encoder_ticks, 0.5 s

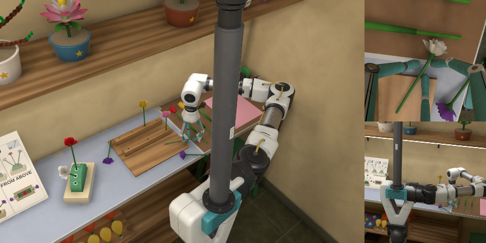R joints 103 73 -101 108 -93 87 61, 470 -353 22, 0 -6 -100, -90 44 -2, 22, tips 0 -17 199, 15 9 200, -15 9 200. Torso joints 255. Base. Camera -251 414 1152, 51 -50 -70, -66 -75 5
3225,2882,897,3280,993,3035,2747,22,0,-17,199,15,9,200,-15,9,200,255,0,0,2048

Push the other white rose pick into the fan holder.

3225,2882,897,3280,993,3035,2747,14,0,-6,197,16,9,200,-15,9,200,255,0,0,2048
